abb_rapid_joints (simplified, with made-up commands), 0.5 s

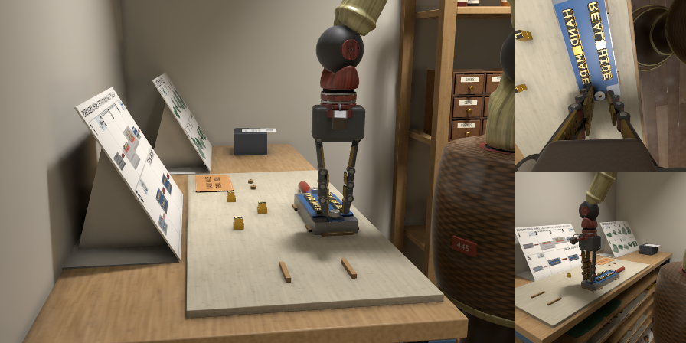R joints 10 4 40 107 0 29 113, 469 -77 909, 0 0 -100, -84 55 -1, 25. Torso joints 240. Base. Camera 1088 714 1197, -48 -85 -22, -87 50 -1
MoveAbsJ [10.1,3.8,40.0,106.5,-0.1,29.1,113.2], v10, fine, tool0;
g_MoveTo 25.1;
Set_torso [240.3];
Set_base [0.0,0.0,0.0];

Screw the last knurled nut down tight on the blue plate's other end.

MoveAbsJ [10.3,3.9,39.9,106.5,0.4,29.3,47.7], v10, fine, tool0;
Set_base [0.2,0.0,0.0];
